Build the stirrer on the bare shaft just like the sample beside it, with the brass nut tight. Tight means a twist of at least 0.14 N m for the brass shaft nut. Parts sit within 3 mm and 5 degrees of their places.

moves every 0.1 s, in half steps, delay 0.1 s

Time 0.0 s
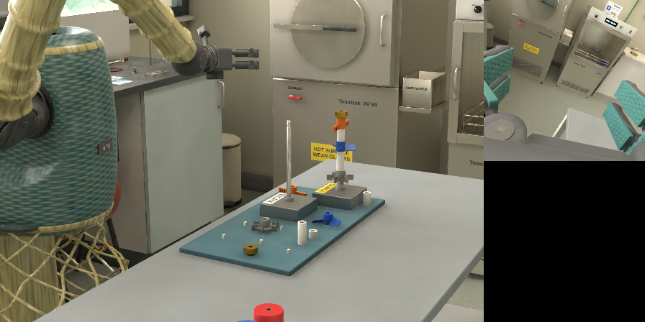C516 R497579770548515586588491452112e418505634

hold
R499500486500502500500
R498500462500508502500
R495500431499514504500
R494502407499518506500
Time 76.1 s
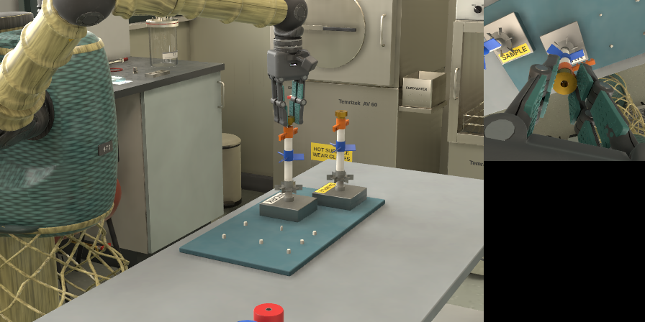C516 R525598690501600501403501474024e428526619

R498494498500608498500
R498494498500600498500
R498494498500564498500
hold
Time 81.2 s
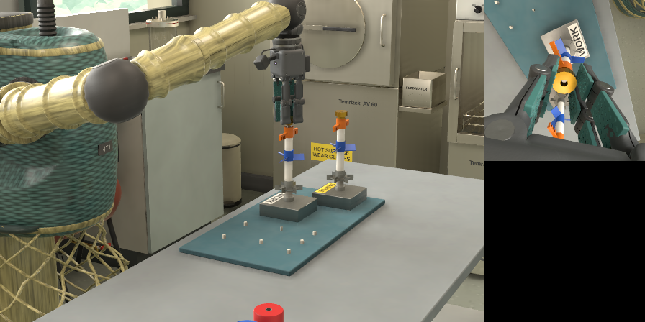C516 R525598689502600499469501595024e443569606

R498500502500534502500
R498500502500576502490
R498500502502598500500e494482501
R496500501502604500500
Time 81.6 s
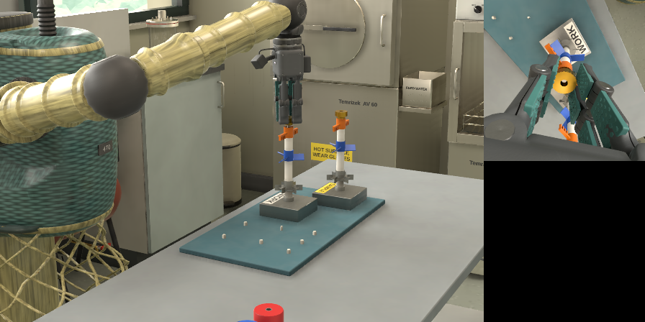C516 R525598689501600499486501599024e442566606

R496500501502604500500
R496500501502604500500
R498500500502602500500
R498500500502604500500e493478504
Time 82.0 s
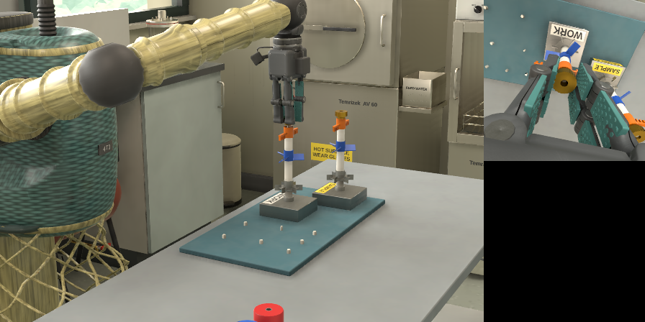C516 R525598689501600499559500581024e441561607

R496500501502604500500
R496500501502604500500
R496500501502606500500
R496500501500608500500
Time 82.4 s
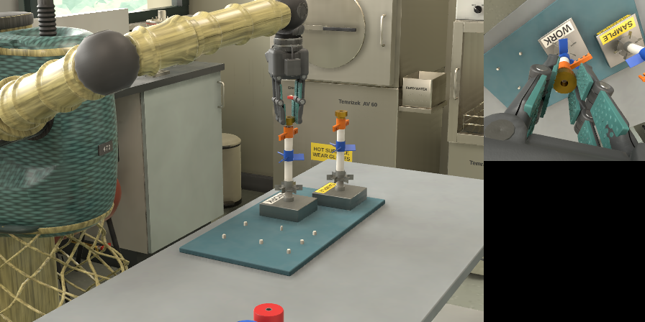C516 R525598689500600499600500508024e439555608

R496500501500608500500e489470506
R496500501502610500500
R496500501502610500500
R496500501500610500500
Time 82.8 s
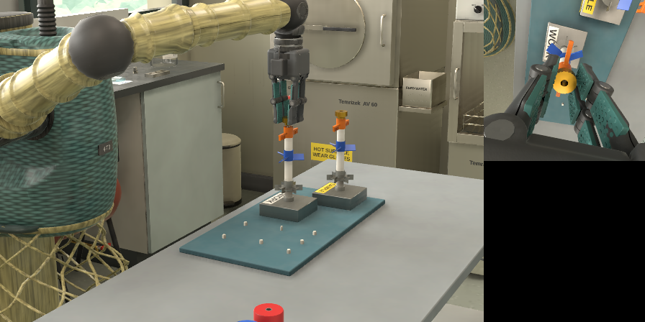C516 R525598689500600500581500442024e436548609

R496500501500608500500e488466511
R496500501500608500500
R496500501502610500500
R496500501502610500500
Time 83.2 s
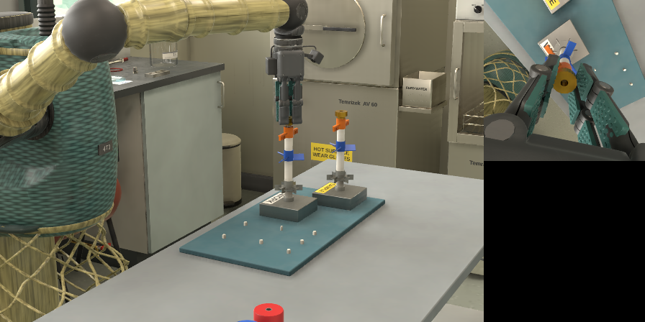C516 R525598690501600500504500400023e433541612

R496500501500610500500
R496500499500610500500e485462518
R498500498502610500500
R498500498502608500500
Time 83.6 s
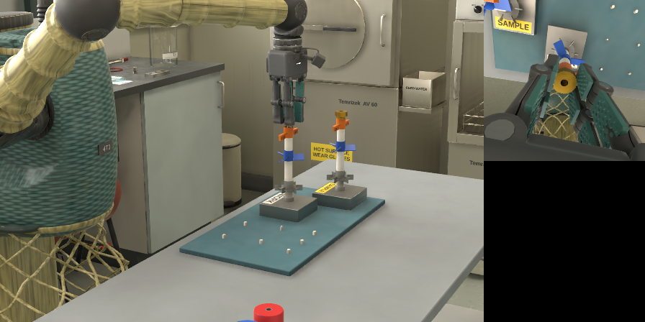C516 R525598690501600500430501429023e430532616

R498500498502608500500
R498500498500610500500
R498500498500610500500
R498500498500610500500e483452536
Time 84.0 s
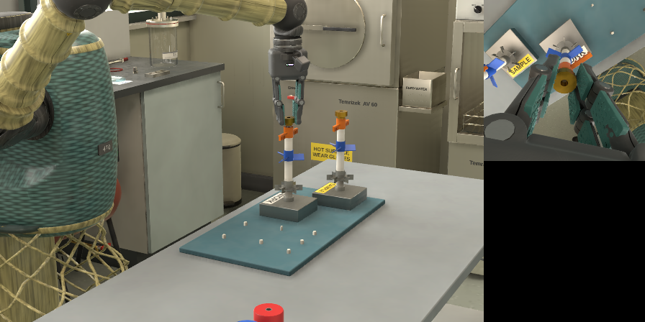C516 R525598690501600501400501491023e427522622

R497500497500594498500
R497500497500552498500
hold
hold
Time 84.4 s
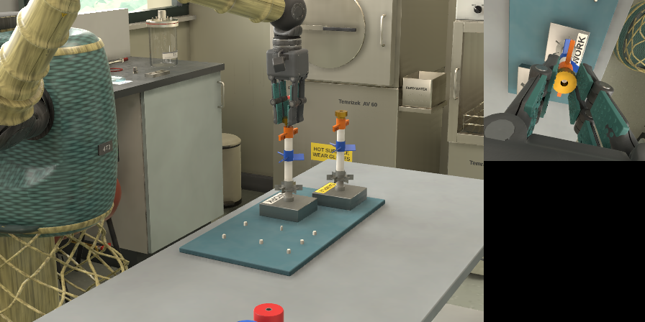C516 R525598690502600500420501560023e425514628

R498500498498500500511
R498500500498494500500
R498500500498456500500
R498498500498414500500
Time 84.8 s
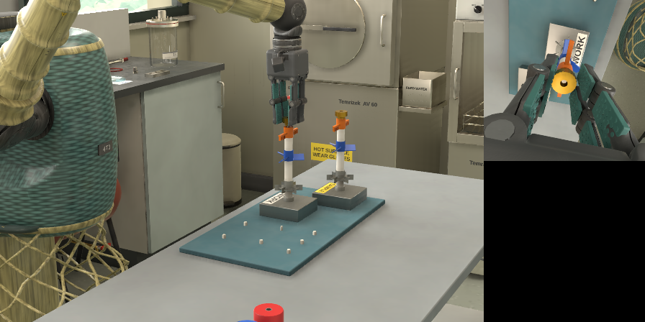C516 R525598690502600500419501559034e425514628

R500500500498396502500e516550460
R500502500498392502500
R500502502500392500500
R500500502500394500500
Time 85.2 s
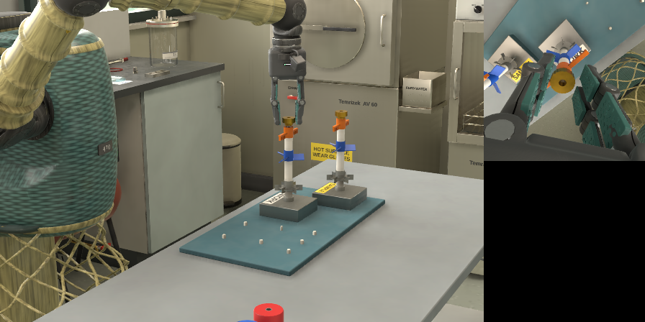C516 R525598690501600500400501491035e428524621

R500500500498394500500e517548474
R500500502498392500500
R500500502498392502500
R500500500498392502500
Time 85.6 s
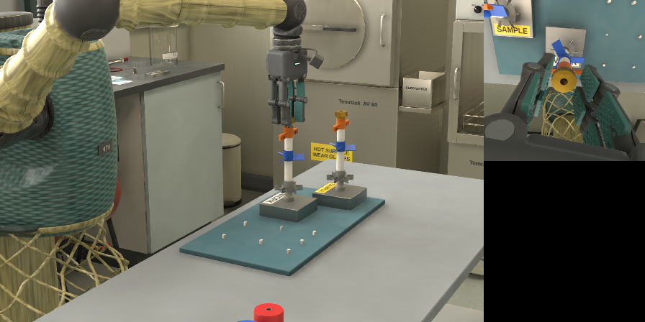C516 R525598690501600500430501429035e431534615

R500500500500392500500e514544480
R500500500500394500500
R500502502498394500500
R501500504498394500500
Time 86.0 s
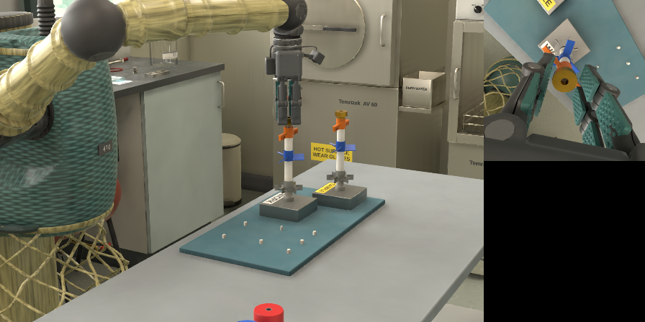C516 R525598689501600501514501401035e434542611

R498500502498392502500e516540488
R500500498498392502500
R500502500498394500500
R500500502498392500500
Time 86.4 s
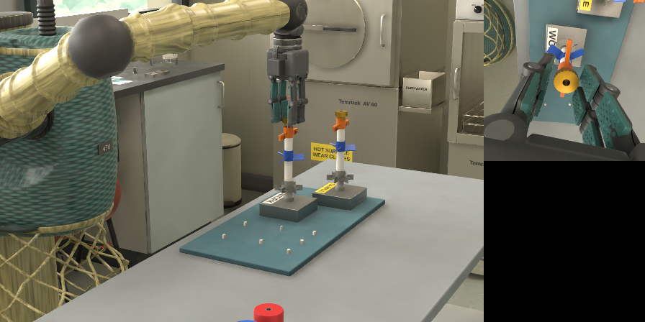C516 R525598689500600500581500441035e437550609

R498498502498392502500e513534495
R500500500500392502500
R502502500500396500500
R500500502498396500500
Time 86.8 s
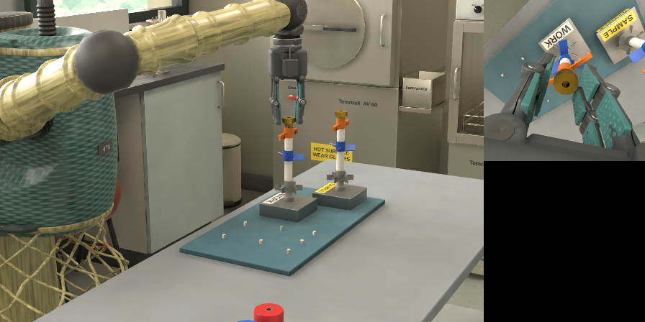C516 R525598689500600499598500518035e439557607

R498500502498396500500e512530497
R500500500498400500500
R500500500498398500500
R500500500498396500500e510528498
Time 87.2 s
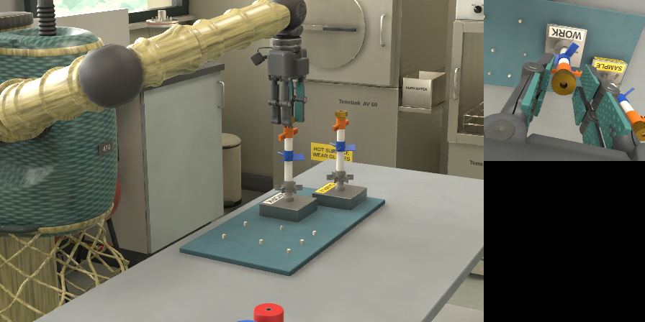C516 R525598690501600499565500576035e441563607

R500500502498398502500
R500502500498398502500
R500500502500424500500
R498498502500466500500
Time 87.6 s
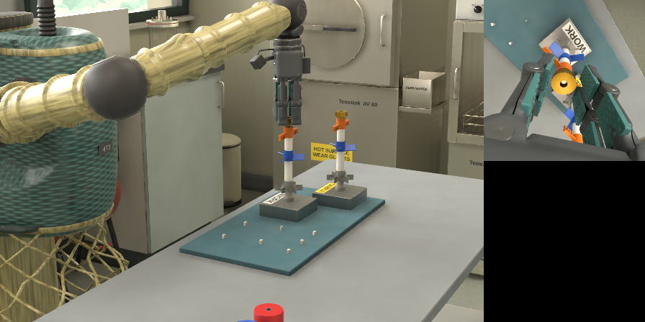C516 R525598689501600499485501599035e443568606

hold
R500500500500500500484
hold
hold
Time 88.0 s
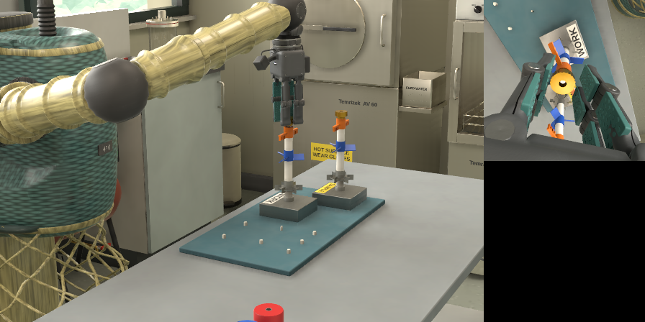C516 R525598689501600499470501595034e443569606

hold
hold
R498500502500526500500e502500502
R498500502500568500490
R498500502500594500500
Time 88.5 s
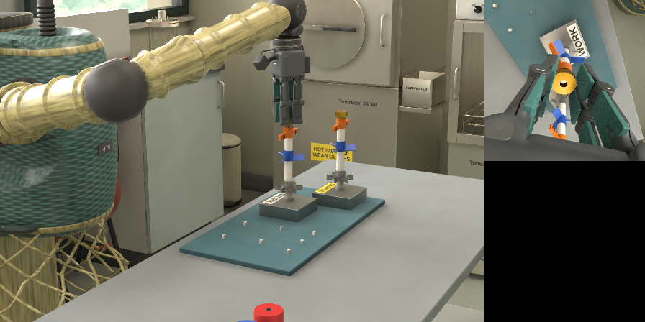C516 R525598689501600499472501596025e443569606

R498500502502604500500
R498500500502606500500e492478502
R498500500502604500500
R498500500500604500500
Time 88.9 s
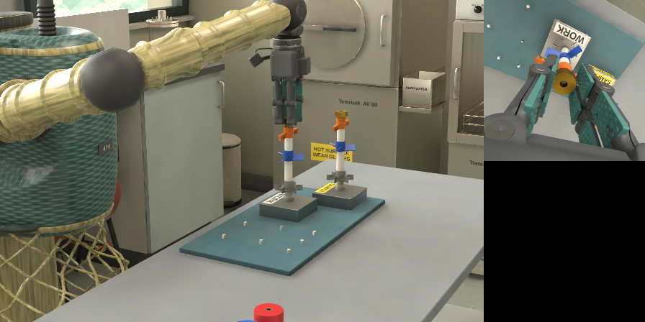C516 R525598689501600499539500592025e441563606

R498500500500604500500
R498500500502604500500e490476502
R498500500502602500500
R496500499502604500500
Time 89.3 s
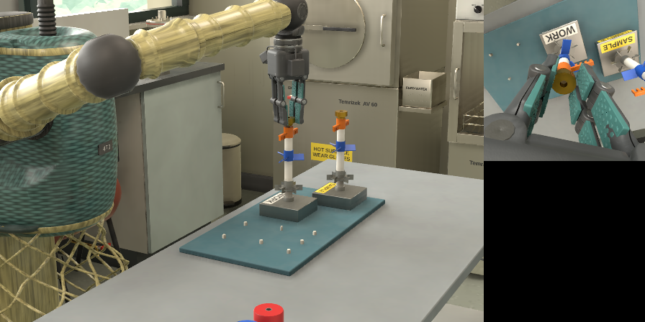C516 R525598690500600499593500538025e440558608

R496500501500606500500e489472505
R496500499500608500500
R496500499500610500500
R496500501500610500500
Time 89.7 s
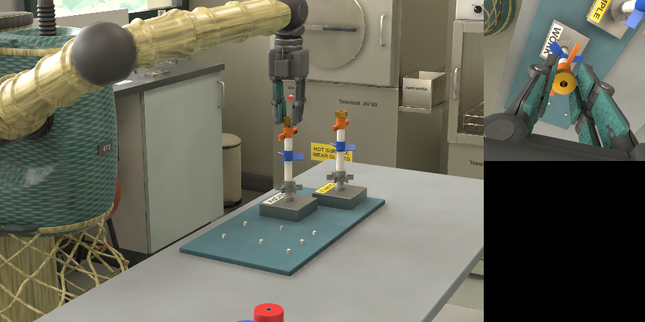C516 R525598690500600500588500453025e437551609

R496500501502608500500e487470507
R496500501502608500500
R496500501500608500490
R496500501500610500500
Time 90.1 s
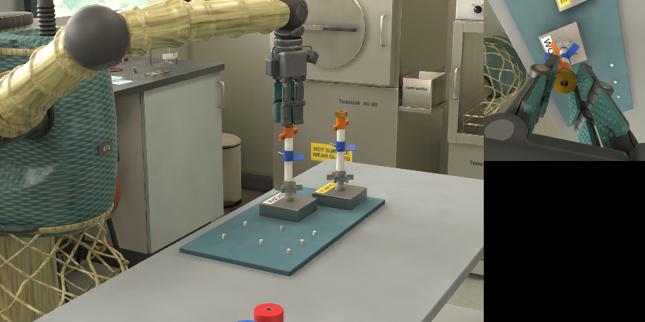C516 R525598689501600501527500404024e435544610

R496500501502608500500
R496500501502608500500e487464515
R496500501502608500500
R498500500502608500500
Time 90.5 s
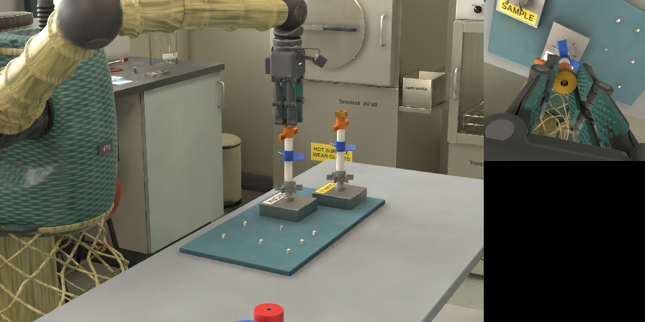C516 R525598690501600500448501415023e431535614

R498500500502610500500
R498500500502608500500
R498498500502608500500e486456528
R496498501500608500500
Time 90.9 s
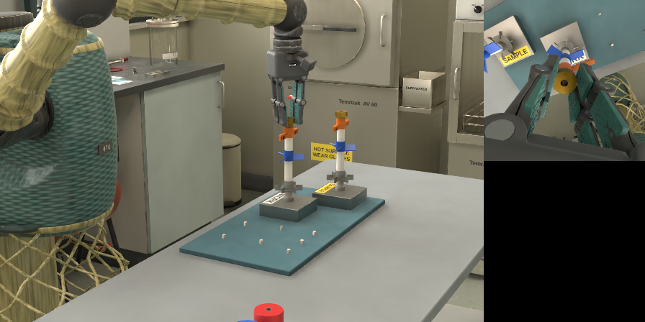C516 R525598690501600501405502469023e428526619

R496498501500608500500
R496498501500598500500
R498498498500558500500
R498498498500522500500e497494505
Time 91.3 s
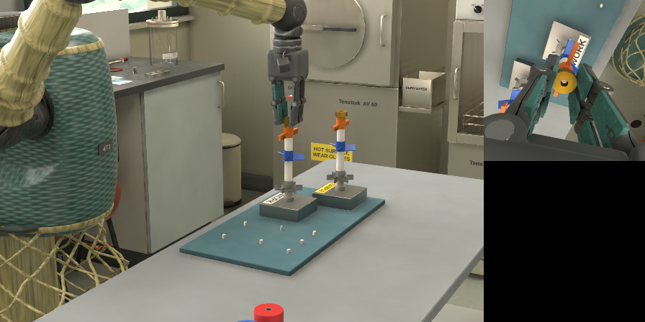C516 R525598690502600500415501553023e425516627

hold
hold
R498500500
hold
hold
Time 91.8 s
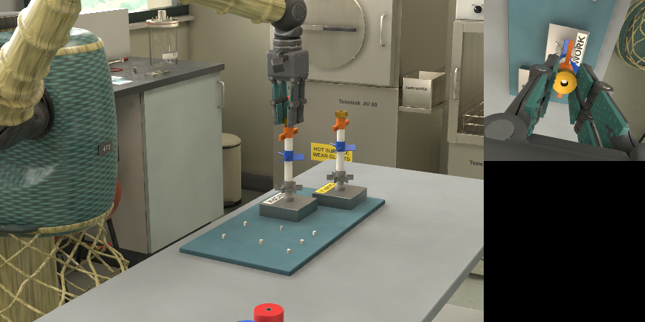C516 R525598690502600500421501561023e425515627

hold
R500500500
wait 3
R500500500500500500511
hold
hold
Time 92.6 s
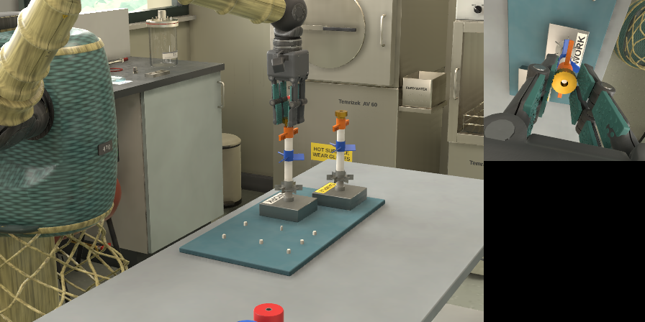C516 R525598690501600500421501561027e425515627

hold
R498498502500498500500
R498498500500468500500
R498500500498424500500
R500502500498400500500
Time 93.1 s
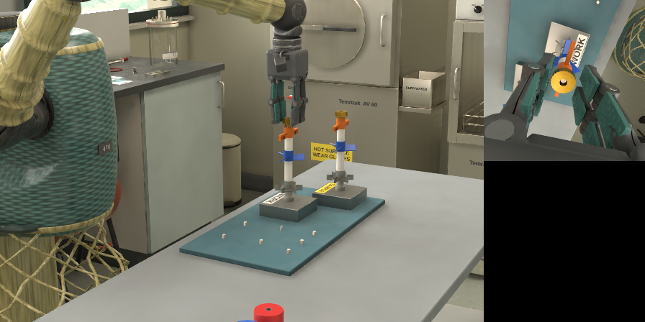C516 R525598690501600500411501546034e425516626

R500500500498394500500
R500498500500392500500e515552464
R498500502500392500500
R500502500498392502500
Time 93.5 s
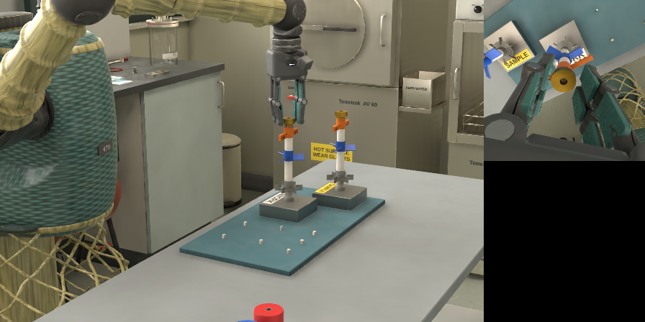C516 R525598690502600501405502468034e428526619

R500500502498392502500
R500500502500392500500e515546476
R500500500500392500500
R500500498498394500500
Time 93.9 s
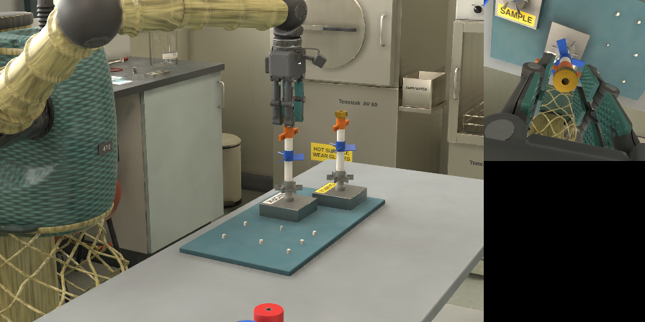C516 R525598690501600501450501414034e432536614

R501500504498394500500e515540486
R499500504498392500500
R500502500498392502500
R500500500498392502500e514538489
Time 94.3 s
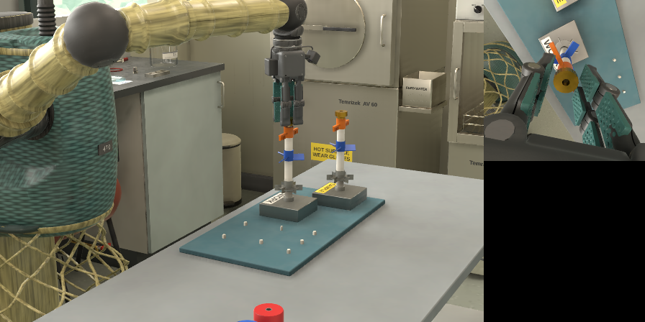C516 R525598690501600500527500404034e435544610

R500500502498392500500
R500502500500394500500
R500500500500396502500
R500498500498396502500e513532495
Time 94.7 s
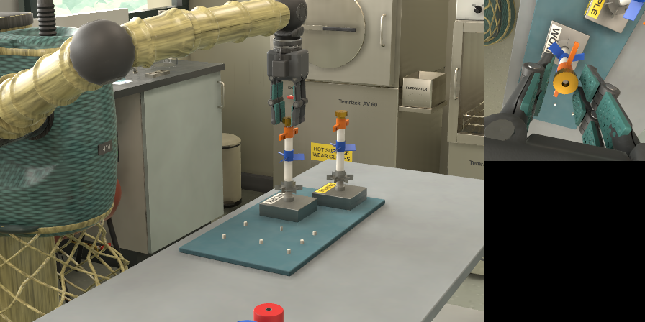C516 R525598689500600500593500462034e437552608

R500500502498398500500
R500500502498400500500
R498500500498398500500e511532495
R500500500498398500500
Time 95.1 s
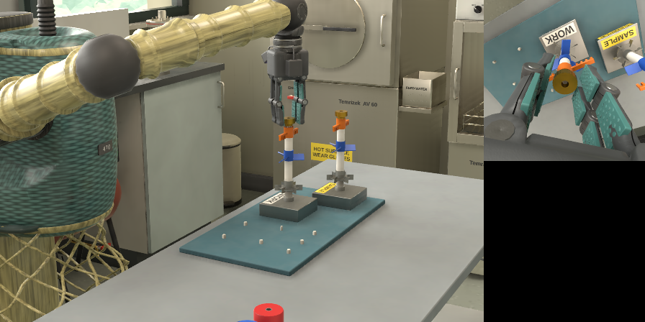C516 R525598689500600499593500537034e440558607

R500502500500398500500
R500500502500398500500
R500500502498396500500e510524500
R500500502498398500500
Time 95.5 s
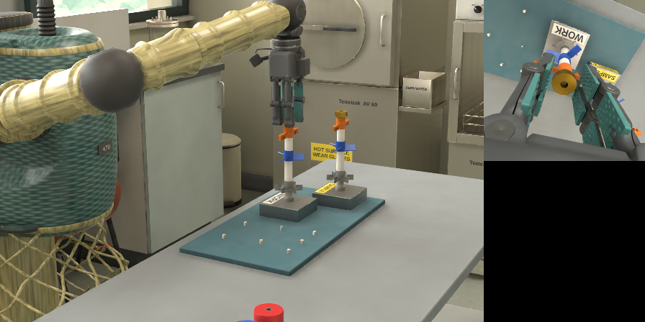C516 R525598689502600499540500591034e441564606

R500500502498396502500e510530498
R498498500498406500500
R500500500498444500500
hold
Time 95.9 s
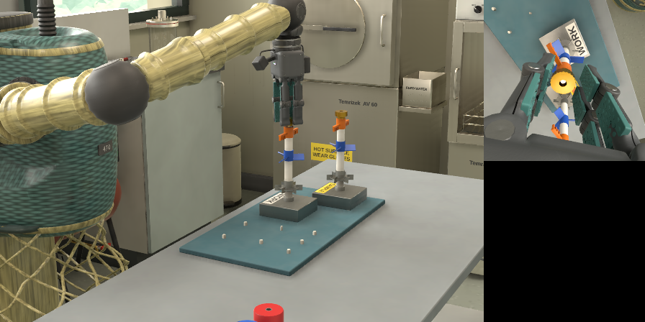C516 R525598689502600500476501597034e443569606

R500500502500498500500
R500500502500500500484
hold
hold
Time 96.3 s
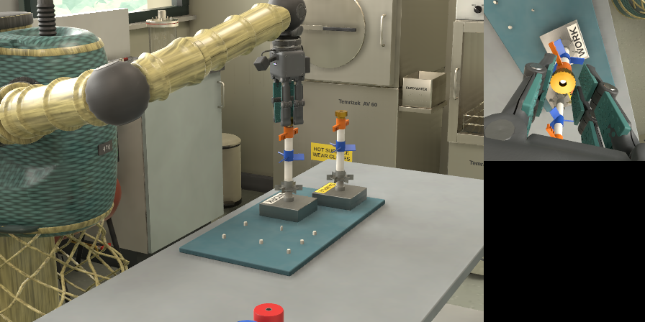C516 R525598689502600499468501595025e443570606

hold
R498500502500510500500
R498500502500548500500
R498500502502584500490
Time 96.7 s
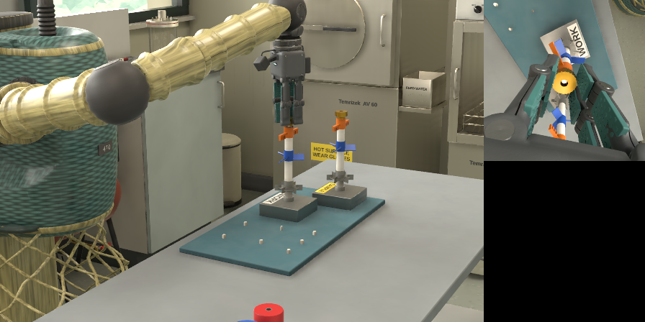C516 R525598689502600499475501597025e443569606

R498500502502600500500e494480501
R498500502502602500500
R498500502502604500500
R497500503502606500500
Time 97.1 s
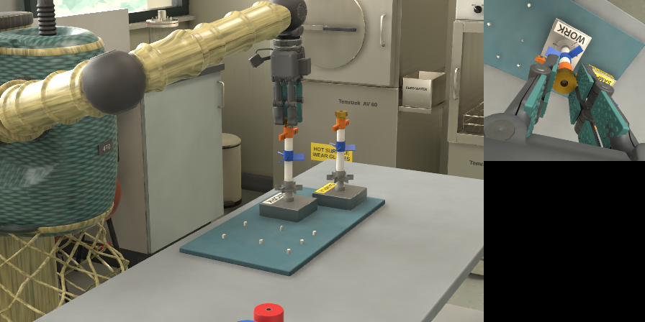C516 R525598689501600499547501588024e442565606

R497500503502604500500e493478504
R498500502502604500500
R498500502502602500500
R497500503502604500500
